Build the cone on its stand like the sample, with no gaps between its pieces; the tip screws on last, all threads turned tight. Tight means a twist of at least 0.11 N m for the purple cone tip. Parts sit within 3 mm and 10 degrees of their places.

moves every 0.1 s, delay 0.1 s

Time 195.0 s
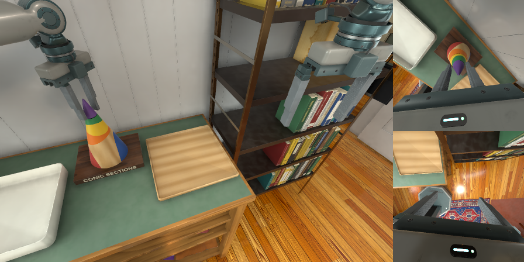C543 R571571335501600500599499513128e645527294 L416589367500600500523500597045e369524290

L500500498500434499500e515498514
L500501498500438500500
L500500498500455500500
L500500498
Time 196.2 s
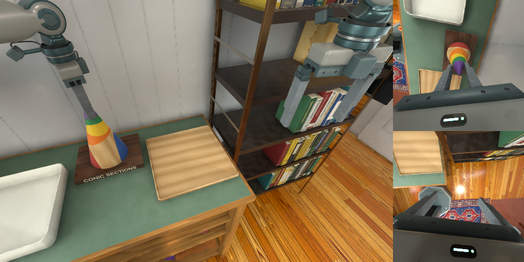C543 R571571335501600500599499513128e645527294 L416590367500600500439500579038e370520289

hold
L500501497500500500493
hold
L500501497499512500493
L500501497499533500504
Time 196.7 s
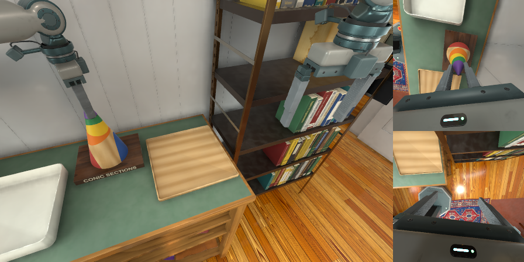C543 R571571335501600500599499513128e645527293 L416590367500600501439499579034e370520289

L500501497499552500500e512516518
L501501498500563499500
L501502498500566500500
L501502498500567500504e512517519
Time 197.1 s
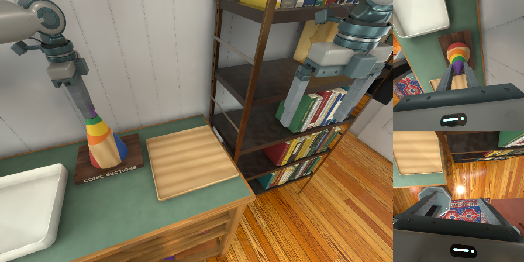C543 R571571335501600500599499513128e645527294 L416589367500600500482500598032e369522289

L501502498500567500500
L501502498500568500500
L501502498500568500500e512516518
L501502498500568500500
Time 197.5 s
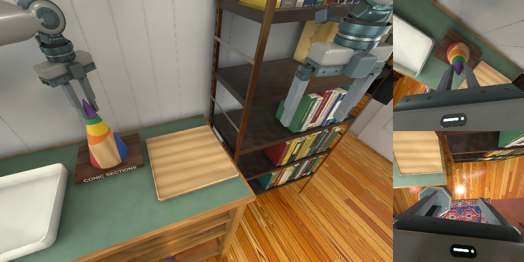C543 R571571335501600500599499513128e645527294 L416589367500600500556500583032e369525290

L501502498500567500500
L501502498500567500500e513515518
L501502498500567500500
L501502498500568500500
